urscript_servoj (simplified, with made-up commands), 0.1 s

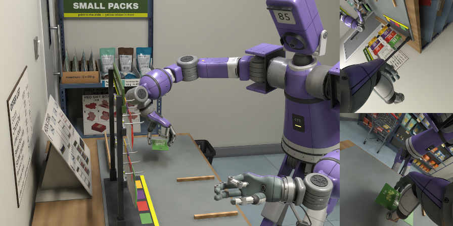R joints 102 67 -96 73 116 -98 -140, 402 -410 86, 9 3 -100, -80 60 -5, 64, tips 15 7 125, 24 86 125, 6 86 125, -10 41 63. L joints 90 39 -71 41 -3 43 -23, 766 267 252, 99 -11 11, 10 99 11, 40, tips 15 -19 125, 24 -74 125, 7 -74 125, -10 -40 66. Torso joints 471. Base. Camera 1473 853 757, -63 -71 -31, -75 66 2
right: servoj([1.7760, 1.1660, -1.6769, 1.2753, 2.0298, -1.7095, -2.4369])
right: rq_move(85)
right: set_thumb([0.015, 0.007, 0.125])
right: set_index([0.024, 0.086, 0.125])
right: set_middle([0.006, 0.086, 0.125])
right: set_ring([-0.010, 0.041, 0.063])
left: servoj([1.5771, 0.6792, -1.2459, 0.7229, -0.0530, 0.7534, -0.4013])
left: rq_move(148)
left: set_thumb([0.015, -0.019, 0.125])
left: set_index([0.024, -0.074, 0.125])
left: set_middle([0.007, -0.074, 0.125])
left: set_ring([-0.010, -0.040, 0.066])
set_torso([0.471])
set_base([0.000, 0.000, 0.0000])

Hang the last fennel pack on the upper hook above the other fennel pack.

right: servoj([1.8030, 1.1765, -1.6548, 1.3486, 2.0758, -1.6290, -2.3068])
right: rq_move(94)
right: set_thumb([0.015, 0.009, 0.125])
right: set_index([0.024, 0.084, 0.125])
right: set_middle([0.006, 0.084, 0.125])
right: set_ring([-0.010, 0.040, 0.063])
left: servoj([1.5757, 0.6774, -1.2459, 0.7196, -0.0528, 0.7548, -0.4022])
left: set_thumb([0.014, -0.019, 0.124])
set_base([0.000, 0.000, -0.0002])
